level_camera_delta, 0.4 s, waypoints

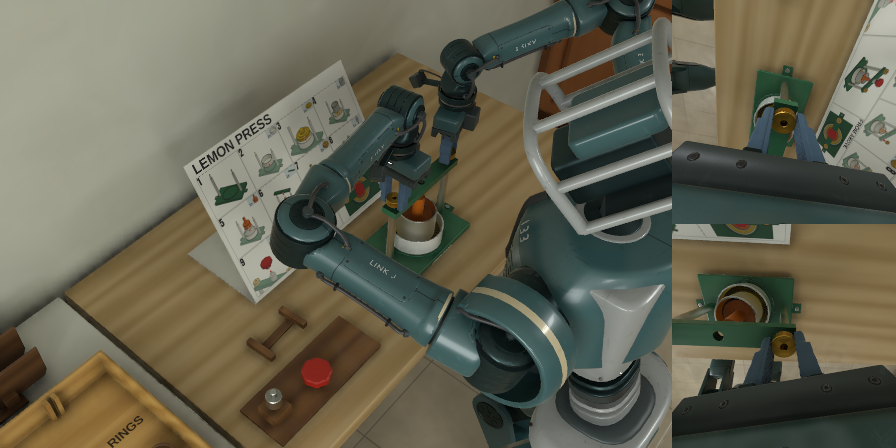R 224 990 1120, 0 100 0, 42 0 91, 27. L 113 989 991, 1 100 0, -76 1 65, 27. Base. Camera 2033, 1 73 68, 100 -1 0

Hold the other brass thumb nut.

R500500500500595500487 L501501499501591500487 B500500500
